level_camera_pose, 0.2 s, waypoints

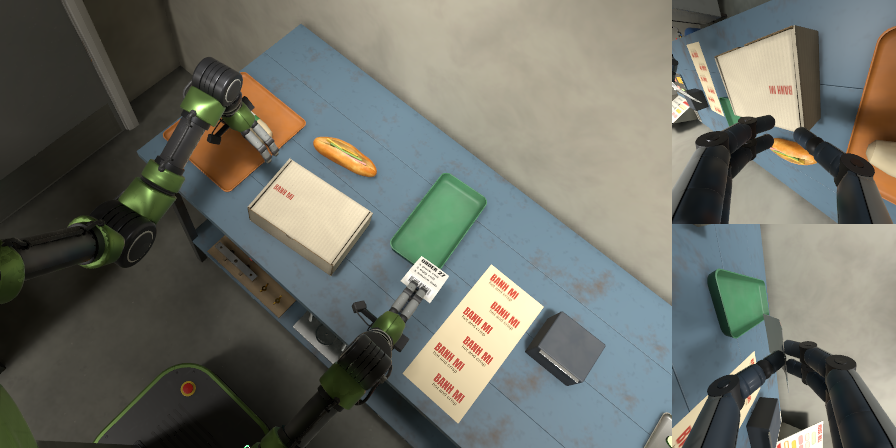R 255 1060 311, 60 17 78, 11 -98 14, 0, tips 0 -6 144, 12 7 146, -12 7 146. L -75 1061 634, 54 78 -30, -50 59 64, 20, tips 0 19 146, 12 -18 146, -12 -18 146. Base. Camera 2071, 7 92 40, 100 -8 0
R564765328560517578511402514000t500500500i500500500m500500500 L481765409554578470450559564020t500500500i500500500m500500500 B500500500

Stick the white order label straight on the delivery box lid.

R541765346563517576511401513000t500506497i500494497m500495498
